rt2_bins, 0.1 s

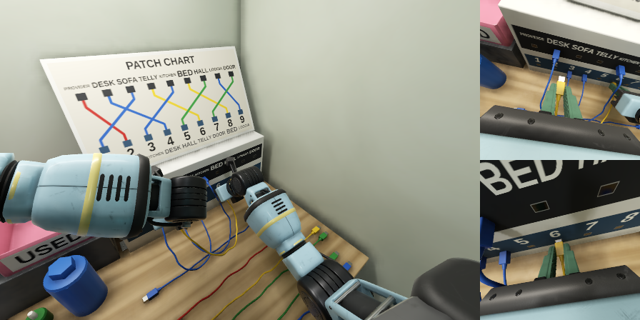R 677 -179 81, 64 18 -75, 27 -96 0, 15. L 542 0 196, 64 20 -75, 28 -96 -1, 15. Base. Head -22 34. Camera 141 -33 602, 77 -31 -56, -37 -93 0

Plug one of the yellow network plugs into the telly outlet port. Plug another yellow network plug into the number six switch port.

0 129 128 128 128 128 128 255 128 128 128 128 128 128 255 128 128 128 128 128
